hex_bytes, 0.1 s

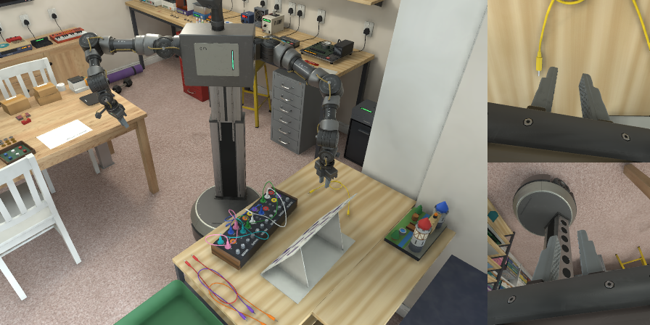R -658 1079 1717, 22 95 22, -73 1 68, 24. L 372 1217 1379, 5 99 11, 52 7 -85, 30. Base. Camera 2115, -1 62 79, 100 2 0

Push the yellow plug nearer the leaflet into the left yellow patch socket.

800800800800800800C8D8338557E975F7F395BBAE800800800
